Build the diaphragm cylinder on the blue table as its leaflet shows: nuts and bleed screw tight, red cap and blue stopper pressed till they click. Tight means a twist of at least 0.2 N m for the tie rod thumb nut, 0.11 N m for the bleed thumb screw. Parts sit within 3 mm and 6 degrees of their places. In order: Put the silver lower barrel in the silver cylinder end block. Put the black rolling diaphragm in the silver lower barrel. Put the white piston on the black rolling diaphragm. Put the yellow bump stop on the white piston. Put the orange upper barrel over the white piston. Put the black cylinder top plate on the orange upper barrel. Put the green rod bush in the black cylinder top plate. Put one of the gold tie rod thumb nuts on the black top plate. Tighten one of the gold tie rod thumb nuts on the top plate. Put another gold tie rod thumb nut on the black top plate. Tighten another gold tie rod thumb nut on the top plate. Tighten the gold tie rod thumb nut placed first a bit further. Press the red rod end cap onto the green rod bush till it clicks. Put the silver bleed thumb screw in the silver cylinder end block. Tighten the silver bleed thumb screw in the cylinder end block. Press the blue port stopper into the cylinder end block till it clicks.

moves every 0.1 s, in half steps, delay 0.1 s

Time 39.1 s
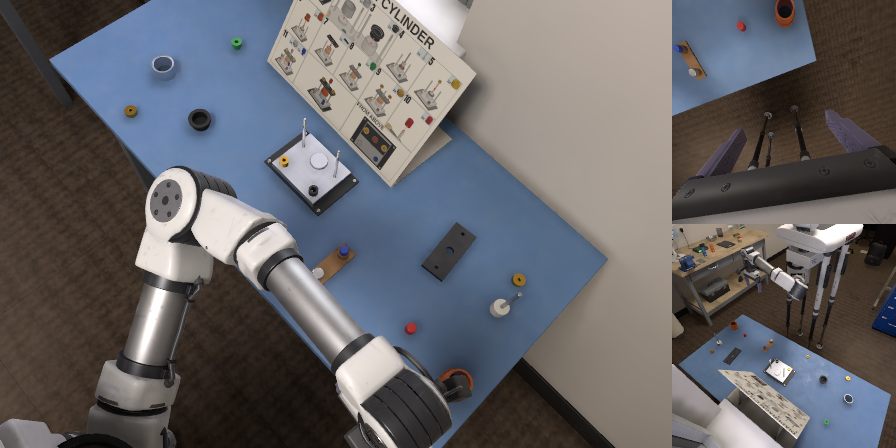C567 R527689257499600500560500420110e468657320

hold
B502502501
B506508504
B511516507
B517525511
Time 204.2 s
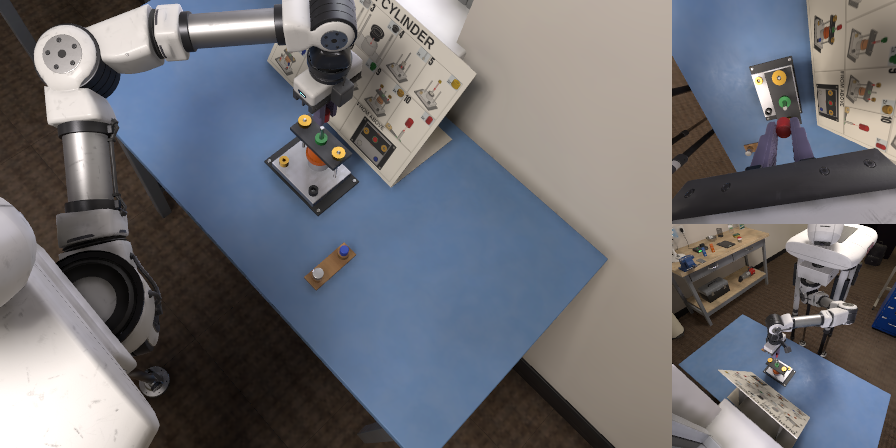C567 R512707389500600499573500569019e423660375

R498512504
R498506502
hold
hold
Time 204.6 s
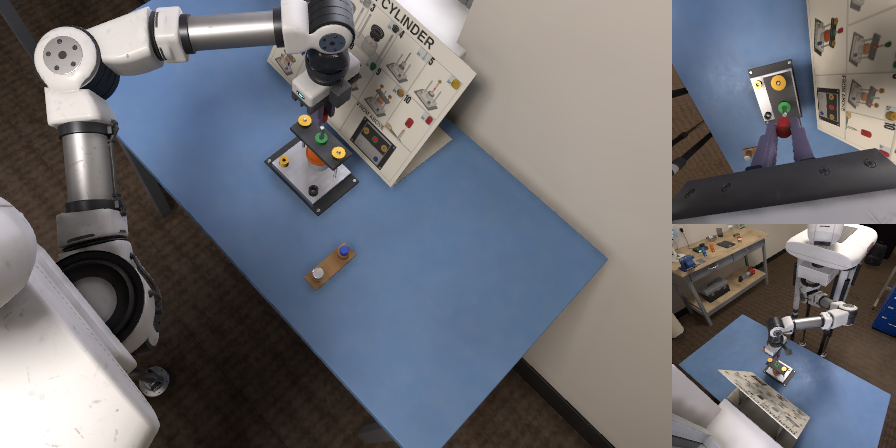C567 R512709390500600500573500569019e423661375

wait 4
R502516500
R502532500
R502538500
R502532500
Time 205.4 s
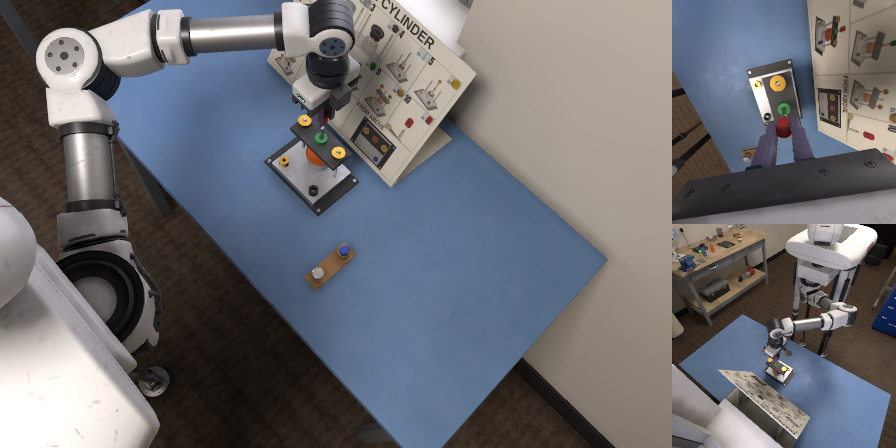C567 R512712390500600500573500569019e423663376

R500522500
R500516500
R500516500
R500518500
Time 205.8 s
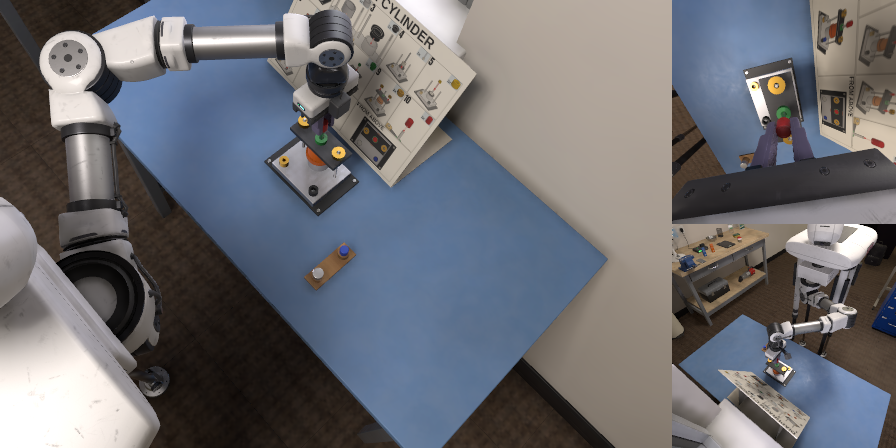C567 R512717390500600500573500569019e422665376

R500520500
R500522500
R500522502
hold
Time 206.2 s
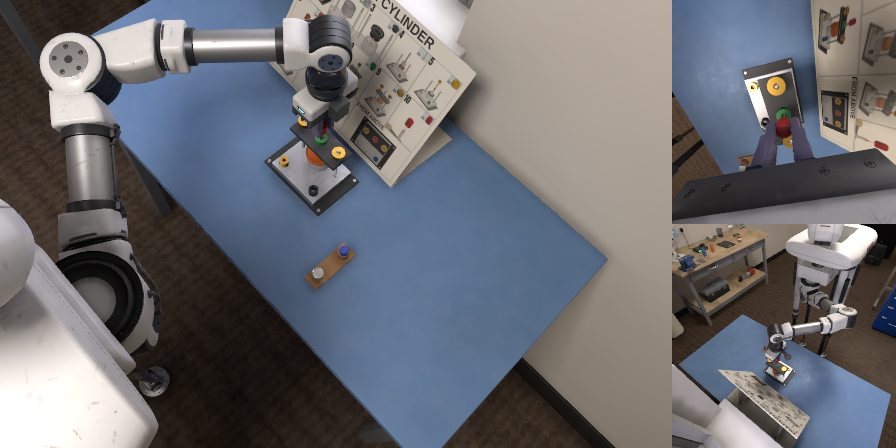C567 R512719389501600500573500569019e422666377

hold
R500510500
R500502500500500502510
R500500500
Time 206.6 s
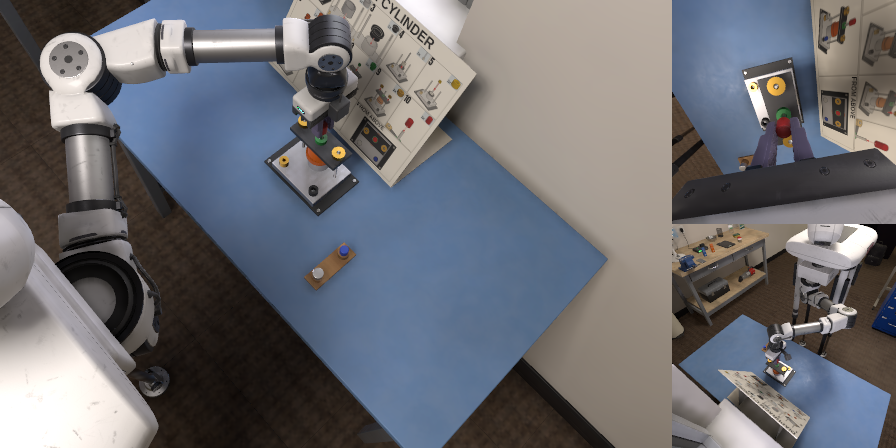C567 R512719390500600500573500569019e422666377

hold
hold
hold
hold
R500476500
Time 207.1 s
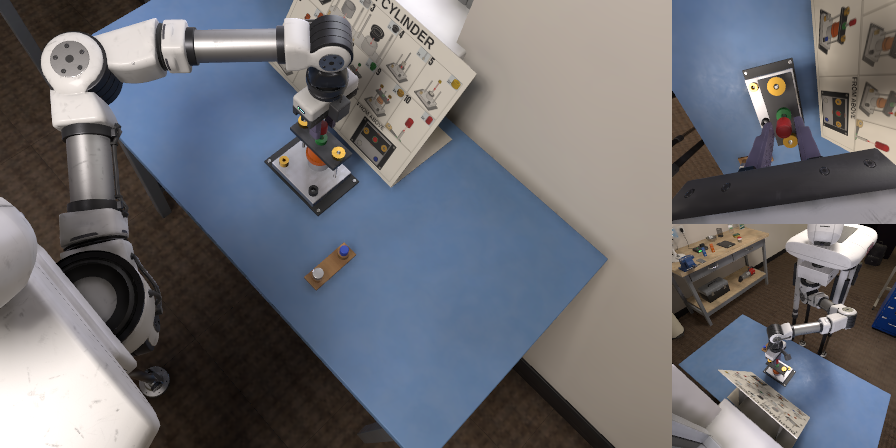C567 R512719390500600500573500569029e422666376

R500454494
R499452466500500500503
R498468434500500500504
R500504412
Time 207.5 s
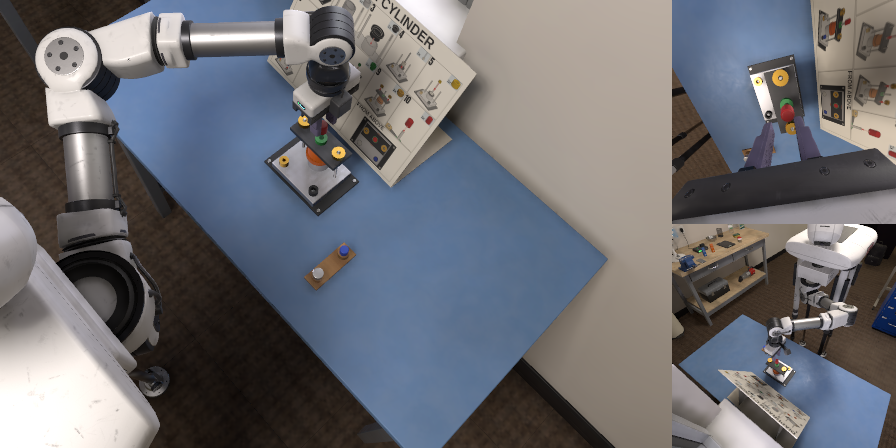C567 R512712385500600500573500569029e422662375

R500536402
R500556398
R500558398498500500505
R500558396
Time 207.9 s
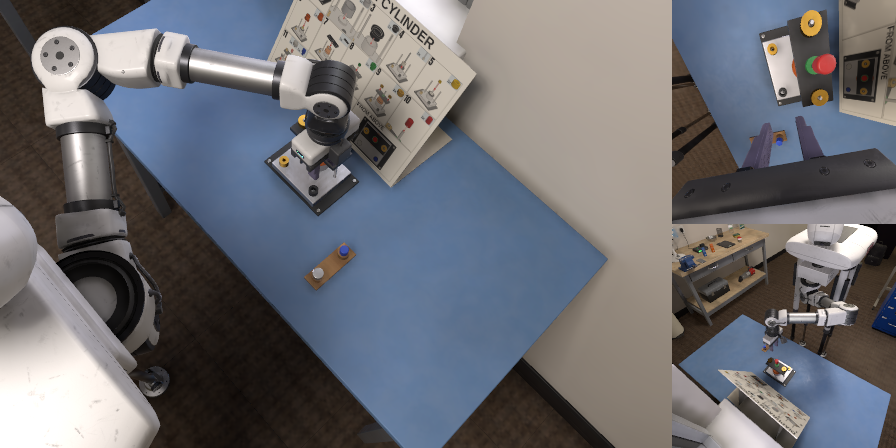C567 R512719365500600501573500569038e422662375

R500556396
R500556398
R502556398500500500504
R500560402
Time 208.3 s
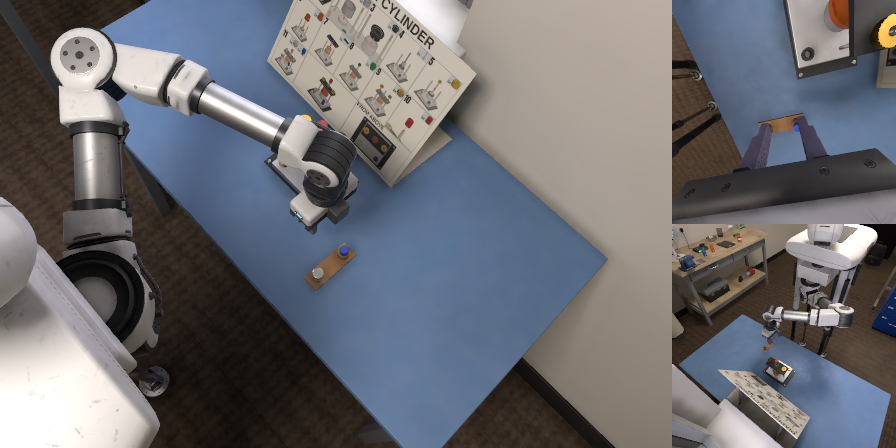C567 R512730344500600500573500569042e427663376

R500562412
R501554442498500498500
R499542472
R500528492
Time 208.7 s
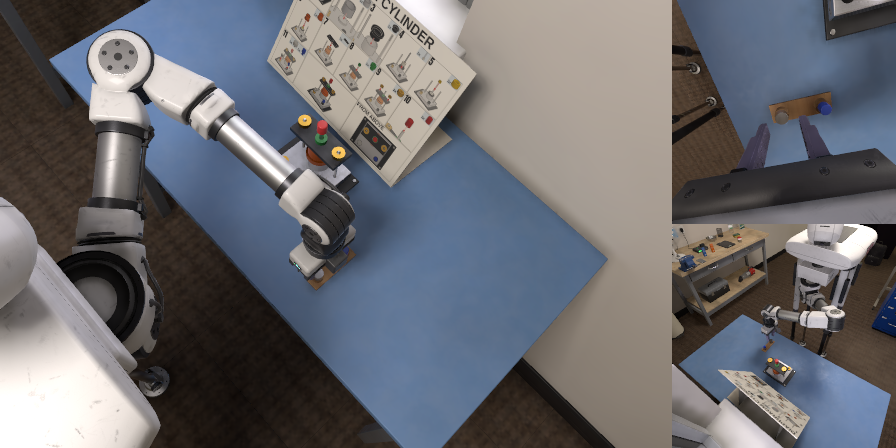C567 R512742329500600501572500569042e438665378

R500516498
hold
R500502502
hold
hold
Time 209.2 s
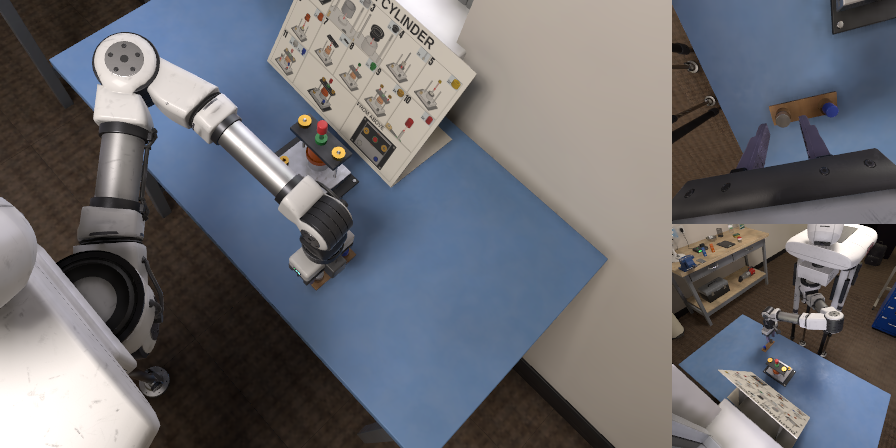C567 R512745328500600500573500569042e439667378

hold
R498510500500500500493
R498520500
R498526500
R500522500
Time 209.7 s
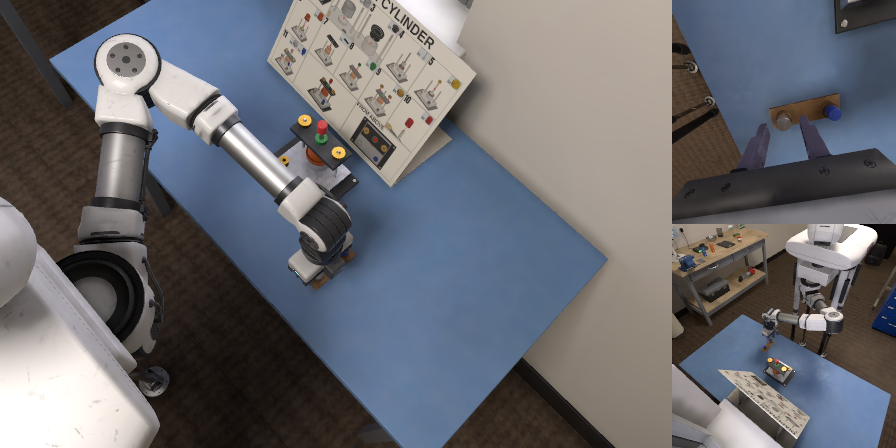C567 R512748328500600500573500569039e439668379

R500514500
hold
hold
R500500500500500502477
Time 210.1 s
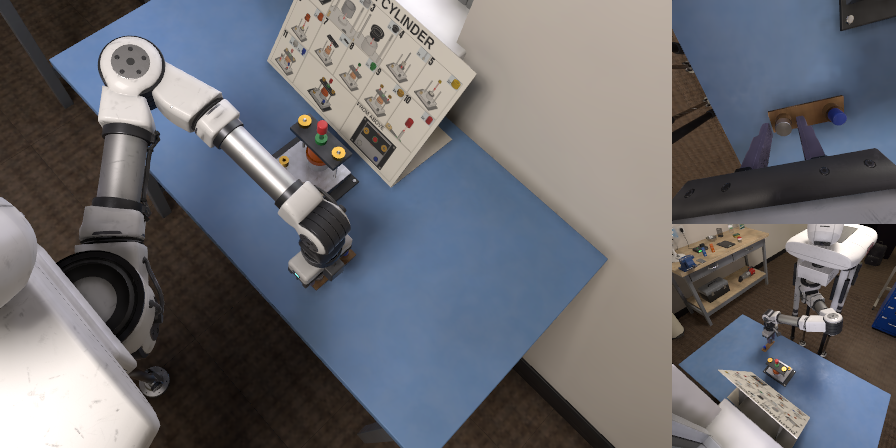C567 R512750328500600500573500569035e439670379

hold
R500500500500500500500
hold
hold
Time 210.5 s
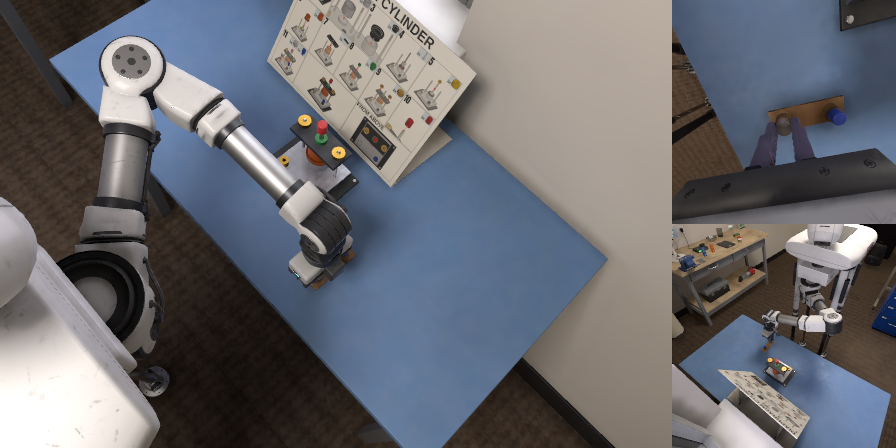C567 R512750328500600500573500569020e440670379

hold
R500484500
R498466504
R494448520
R487442542
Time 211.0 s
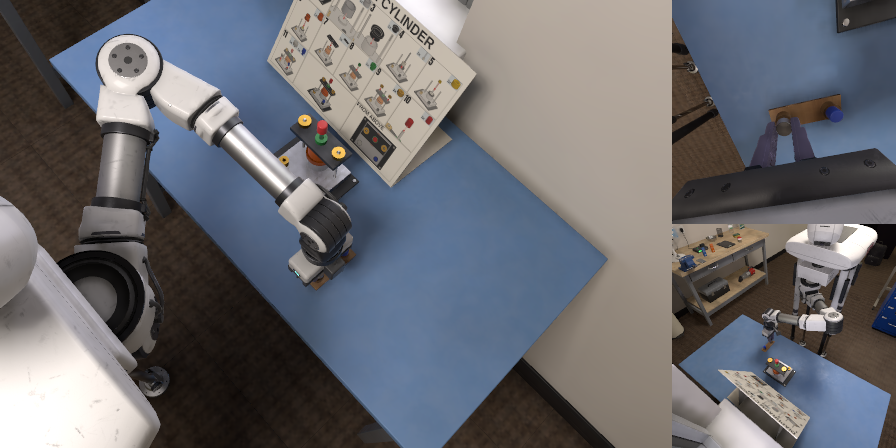C567 R512747328500600500573500569020e439668379

R478454571
R472474591
R468486603
R470488605
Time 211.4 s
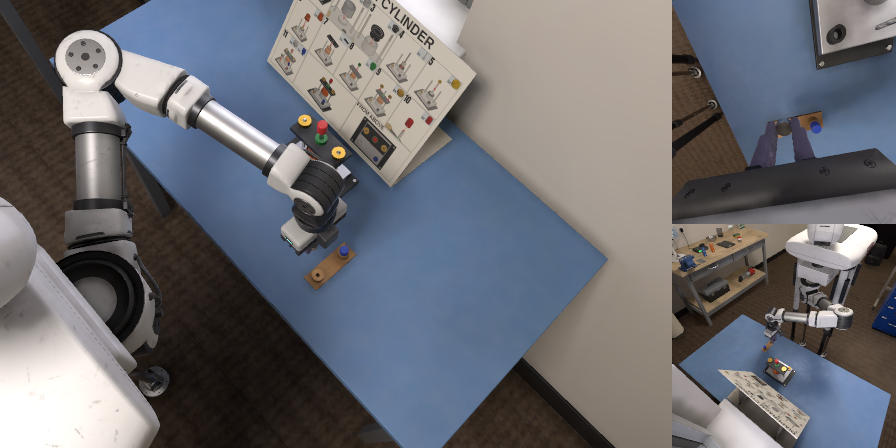C567 R507738341500600500572500569020e425665377

R468488605
R468488603
R468490605
R468490605
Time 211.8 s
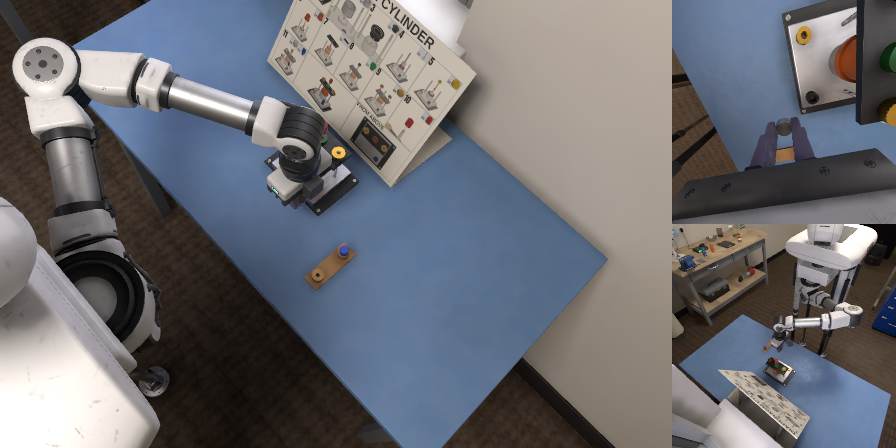C567 R501735363500600499573500569020e411667374

R468492603
R472496593
R482510564
R491522530
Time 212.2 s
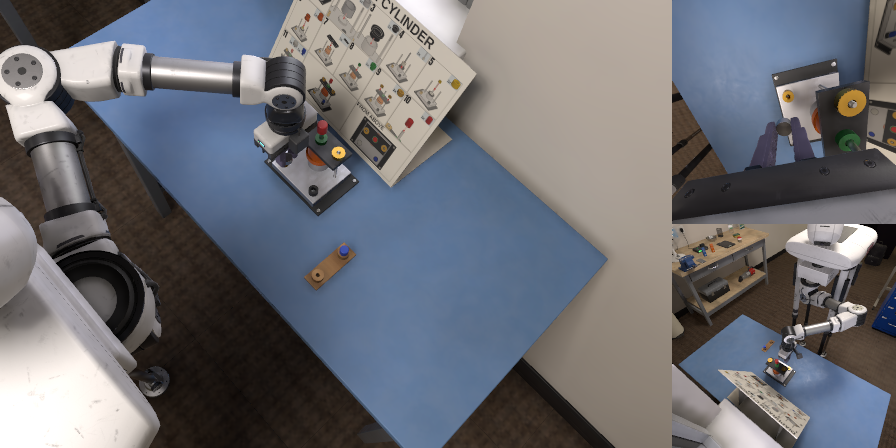C567 R494734384500600499572501569020e405669372

R498522510
R500512502
R500504502
hold
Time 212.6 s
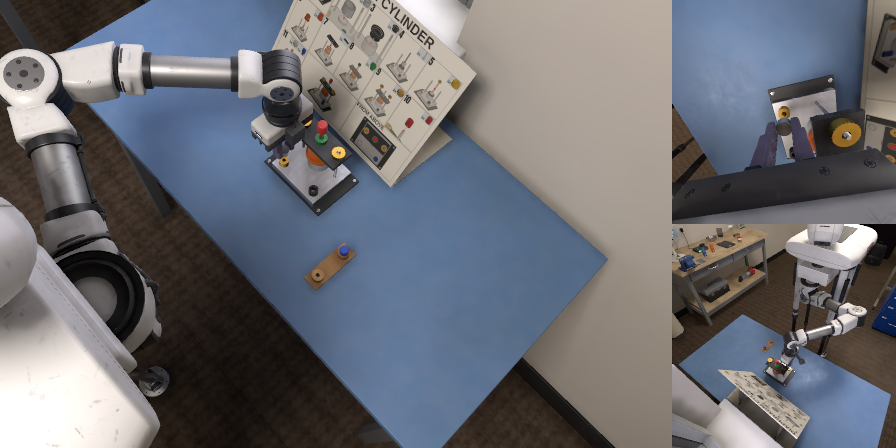C567 R493737388500600500573500569020e404671372

hold
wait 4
R500514500
R502528498
R502532498
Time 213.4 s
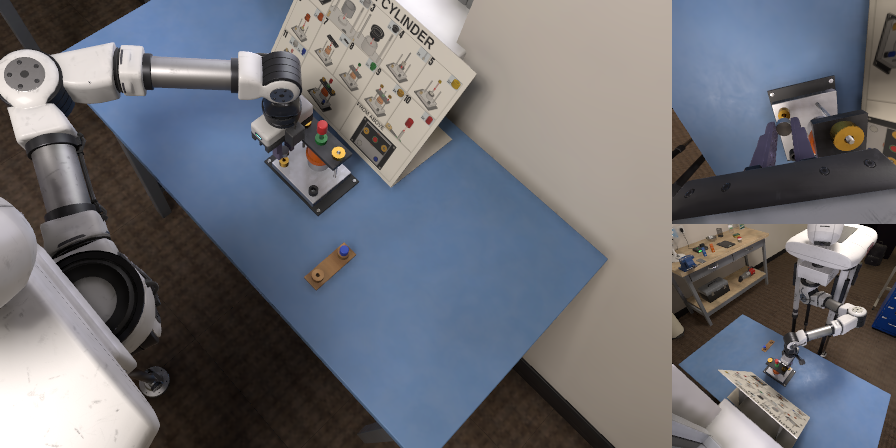C567 R493739388500600500573500569020e404672372

R502524500
R500518500
R500514500500508500500
R500508500502544500500
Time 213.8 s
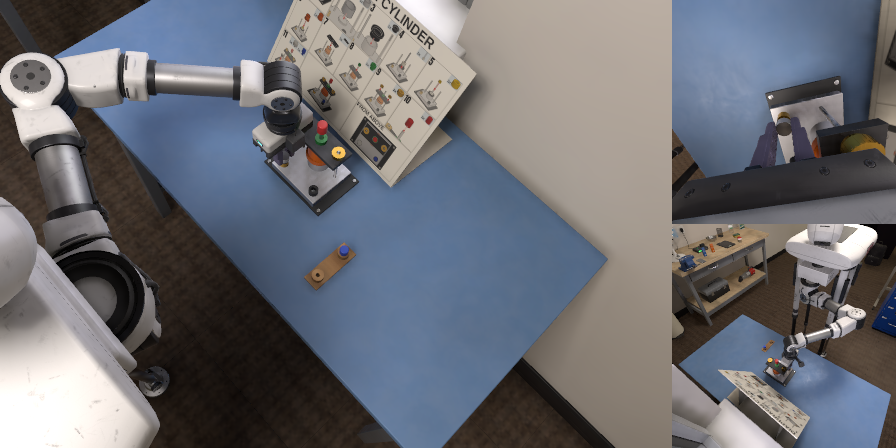C567 R493744388500600500573500569020e405674373

R500506498500582500500
R500502498500604500500
R500500498500610500500
R500500498500610502500
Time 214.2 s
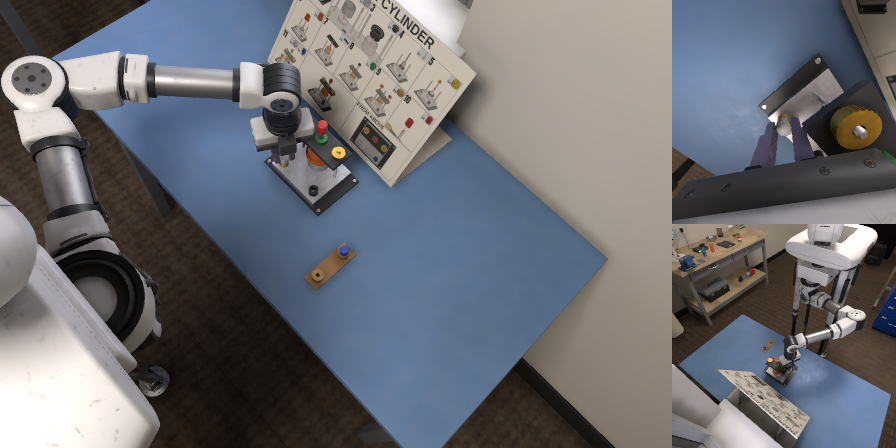C567 R493745388500600500598500518020e404676373

R500500498500610502500
R500500498500610502500
R500500498500606502500
R500500498500590502500
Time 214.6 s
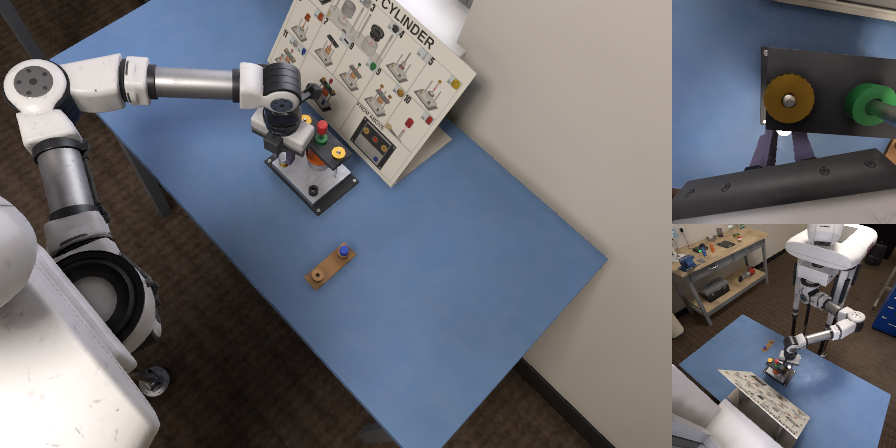C567 R493745388500600500583500444020e404679374

R500500498500568502500
R500500498502540500500
hold
hold
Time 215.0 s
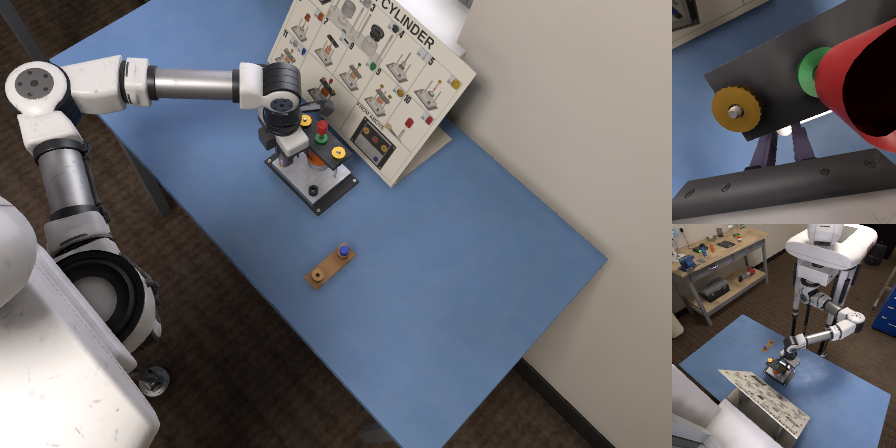C567 R494745388501600500554500416020e404680374

R498500498500500502500
R498500498500502502510
R498500498500508502507
hold
R500500498500470500500
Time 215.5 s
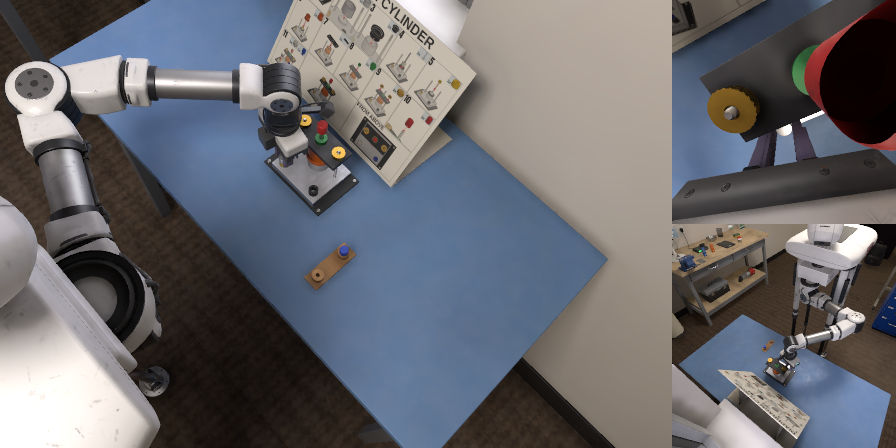C567 R493745388500600500551500414029e404680374

R500498500500426500500
R500498502498402500500
R500498502498398500500
R500500500500398500500e502496500
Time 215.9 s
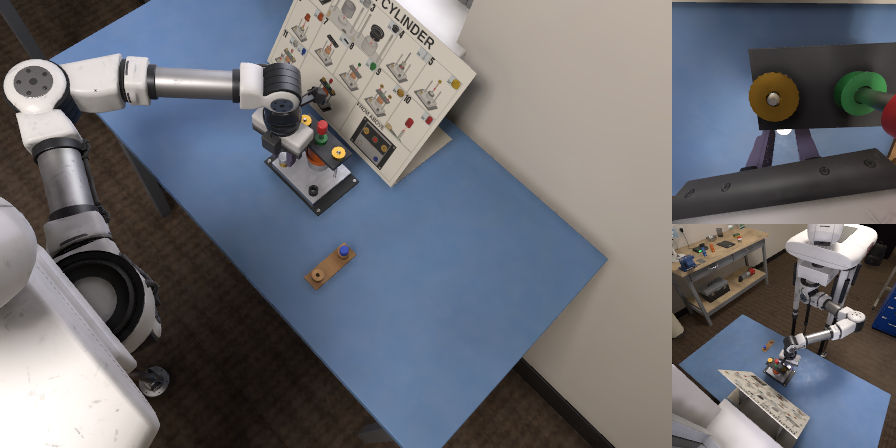C567 R493745388500600500586500450027e404679374

R500500500500398500500
R500500500500398500500
R500498500500398500500
R500500498500398498500
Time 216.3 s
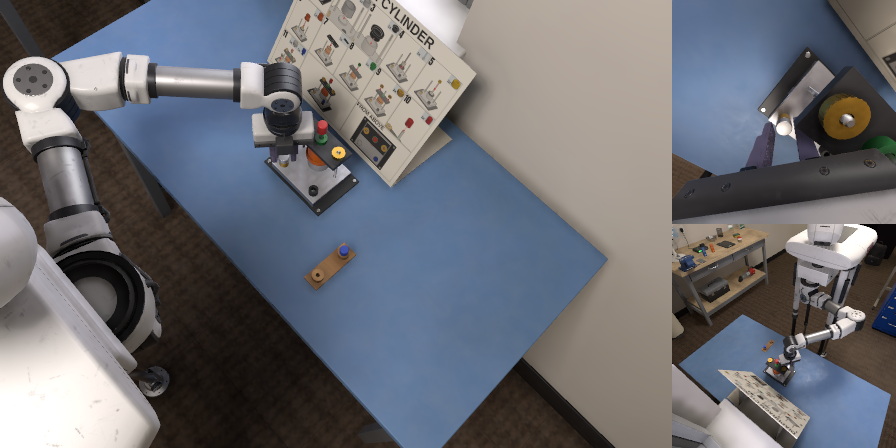C567 R493745388499600500598501520027e404677374

R500500498498398498500
R500500500498398498500
R502498502500404500485
R502498500500430500500
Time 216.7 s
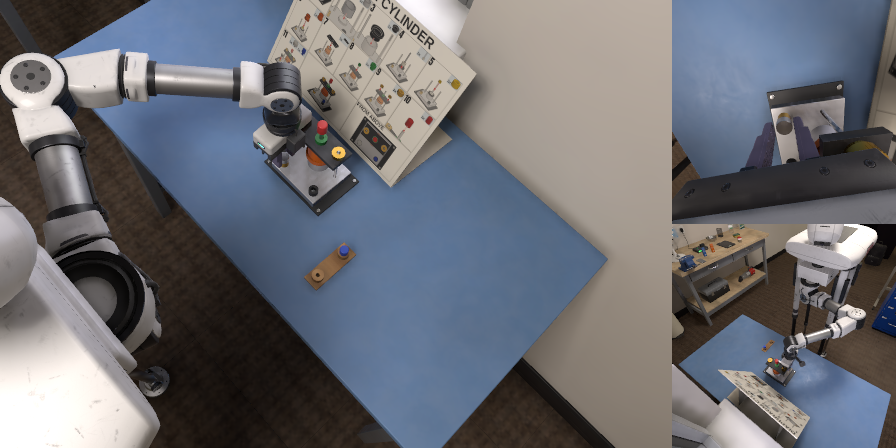C567 R493745388500600500560500580027e404674373

R500500500
R498500500500524500500
R498500500500572500500
R500500500500598500500
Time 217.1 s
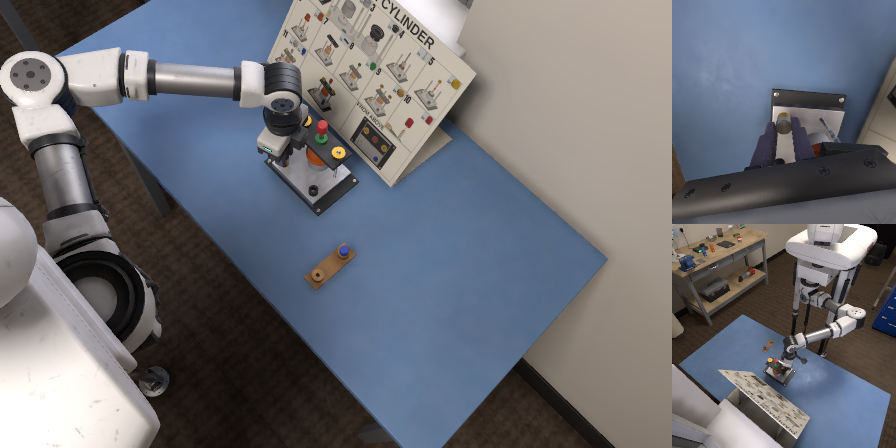C567 R493745388500600500554500584020e405673373

R500500500500604500500
R500500500502602500500
R500500500502602500500
R500500500502602500500
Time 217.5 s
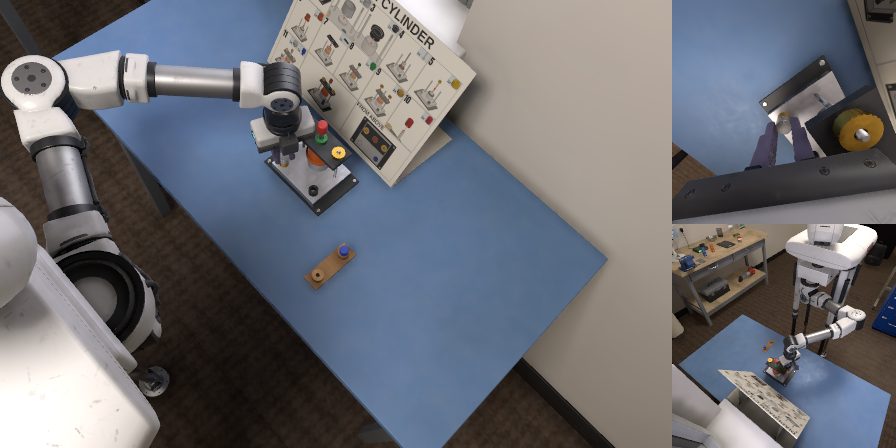C567 R493745388500600500596500527020e404676373

R500500500500602500500
R500500500500602500500
R500500500502602500500
R500500500502602500500
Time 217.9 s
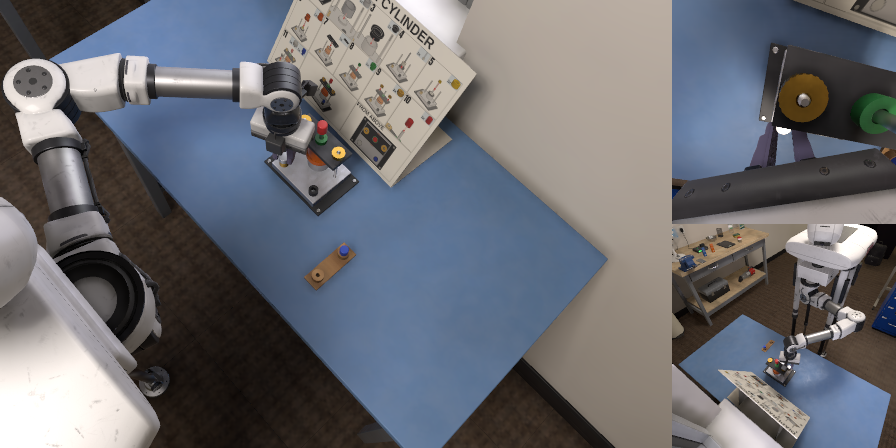C567 R493745388500600500590500456020e404678374

R500500500502598500510
R500500500500570502507
R502500500500532502500
R502500500500476500500
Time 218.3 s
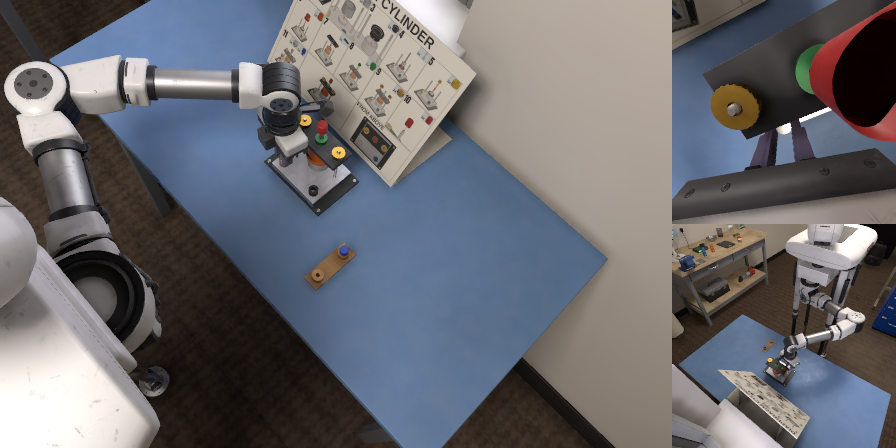C567 R493745388500600500551500414027e404680374

R500500500500428500500
R498500500500402500500
R500500500500396500500e500498500
R500500500500398500500
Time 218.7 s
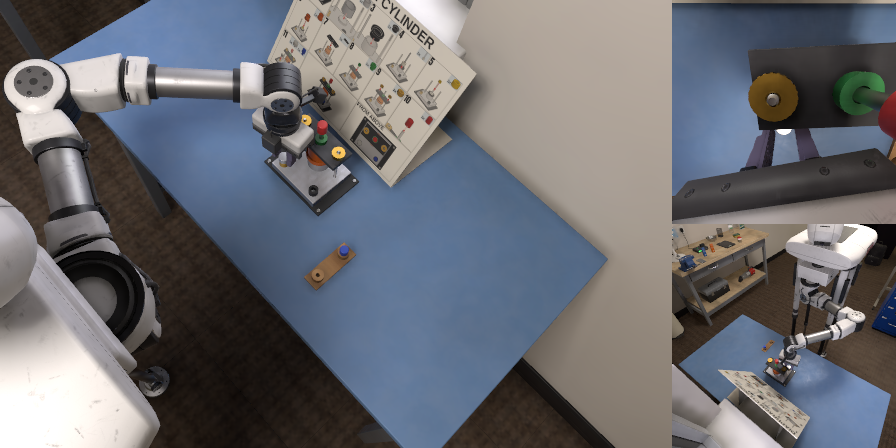C567 R493745388500600500586500449027e404679374

R500500500500398500500
R500500500500398498500
R500500500498398498500
R500500500498398500500
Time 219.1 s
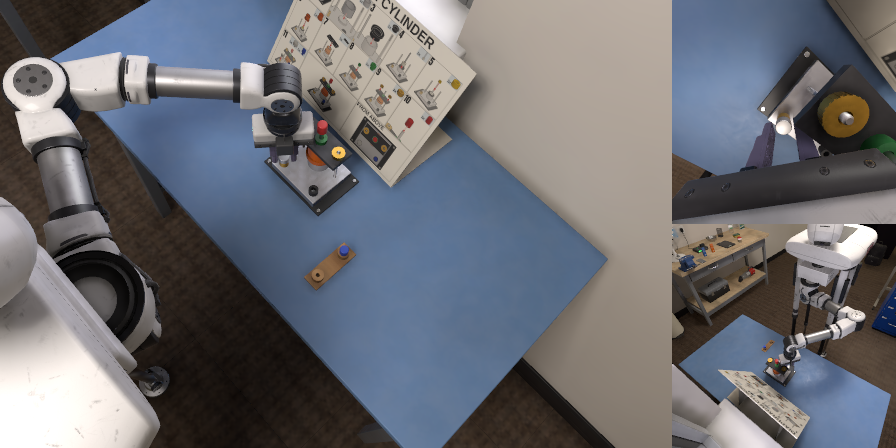C567 R493745388500600500598500519027e404677374

R500500500498398500500
R500500500500398500500
R500500500500402500485
R500500500500430500500
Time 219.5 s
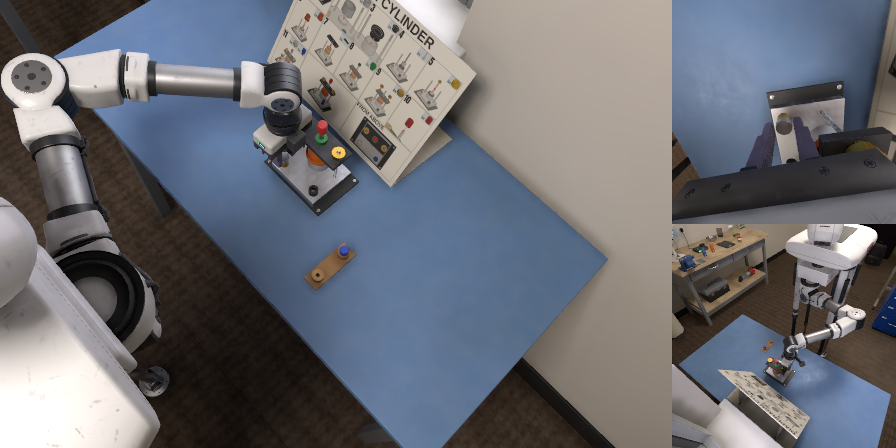C567 R493745388500600500560500580027e405675373

hold
R500500500500526500500
R500500500500572500500
R500500500500596500500
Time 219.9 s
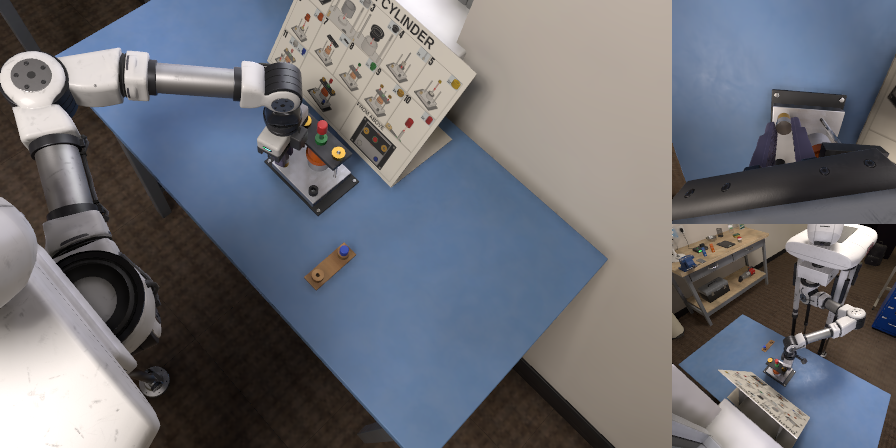C567 R493745388499600500554500584020e405674373

R500500500500602500500
R500500500502604500500
R500500500502602500500
R500500500500602500500
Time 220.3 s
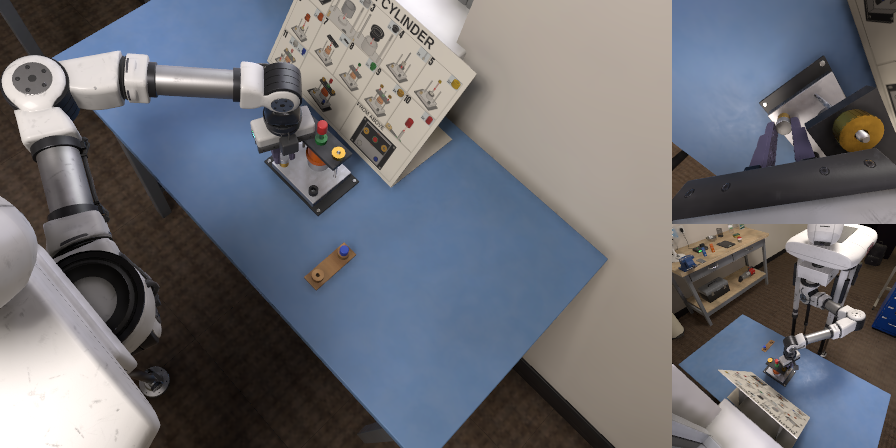C567 R493745388500600500596500527020e404676373

R500500500500602500500
R500500500500602500500
R500500500502602500500
R500500500502602500500
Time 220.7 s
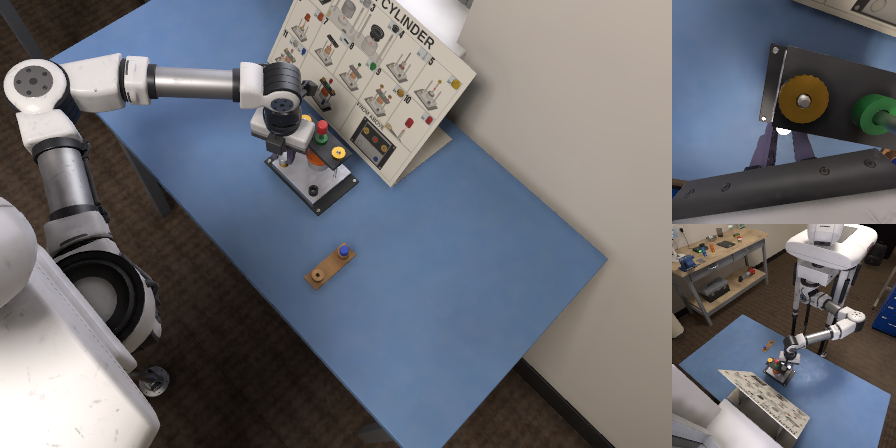C567 R493745388500600500590500456020e404678374

R500500500500598500510
R500500500500570502506
R500500500502532500500
R500500500500476500500
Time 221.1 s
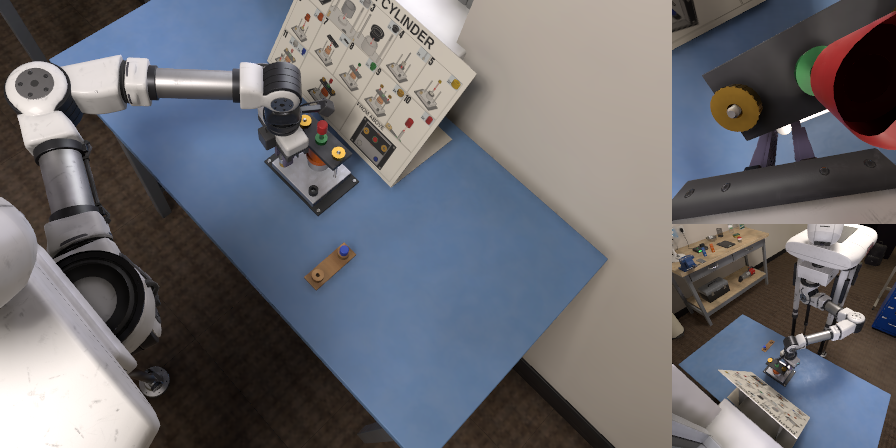C567 R493745388500600500551500414024e404680374

R500500500500428500500
R500500500500402500500
R500500500500396500500
R500500500498398500500e500496500
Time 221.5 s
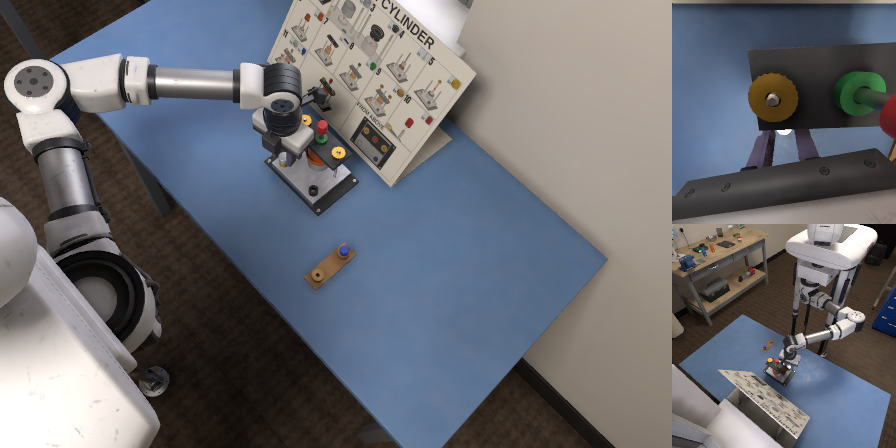C567 R493745388500600500586500449026e404679374

R500500500498398500500
R500500500500398498500
R500500500500398500500
R500500498500398500500
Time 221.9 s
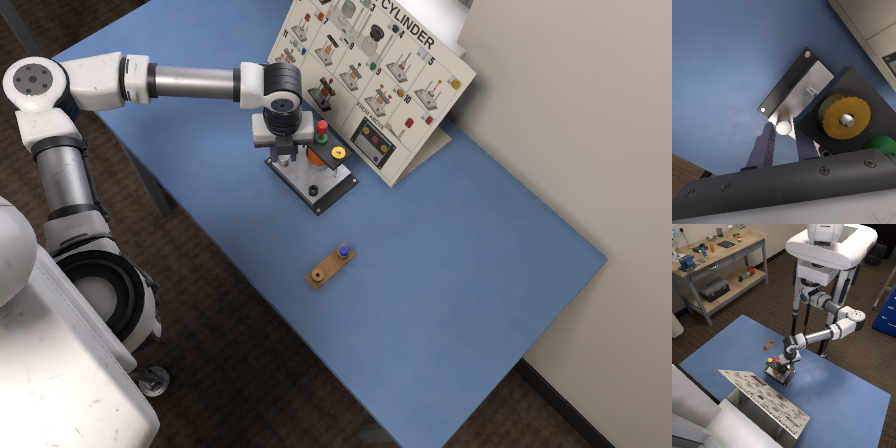C567 R493745388500600500598500520026e404677374

R502500500500398498500
R500500500500398498500
R500498500498402500486
R500500500498430500500
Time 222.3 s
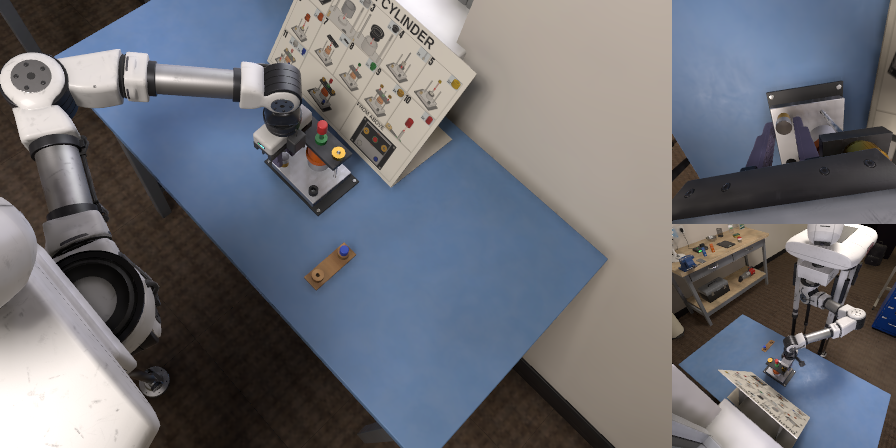C567 R493745388500600500560500580026e405674373

R500500500500462500500
R500500500500484500500
hold
R500500500500500500500
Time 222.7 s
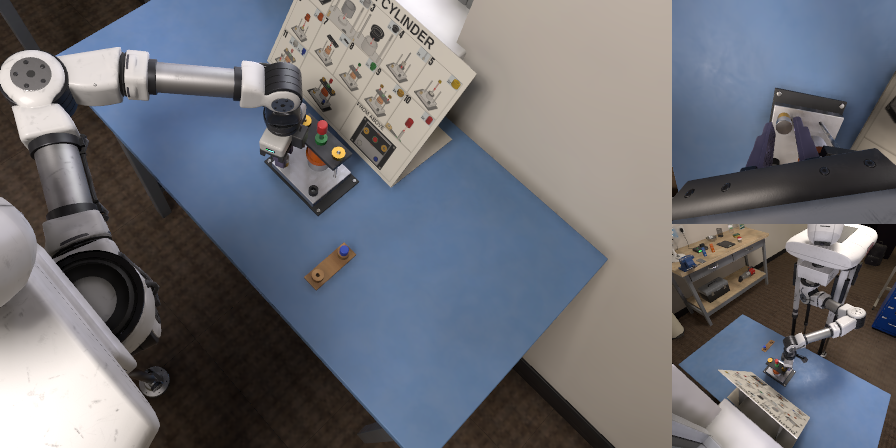C567 R493745388500600500537500593026e405673373

hold
hold
hold
R500500500500540500500
R500500500500582500500
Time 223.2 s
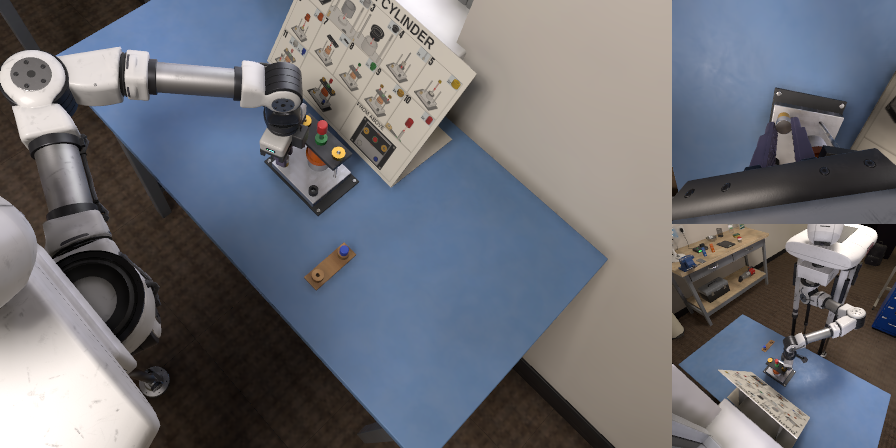C567 R494745388500600500538500593020e405673373

R500500500502602500500
R500500500502602500500
R500500500502602500500
R500500500500602500500
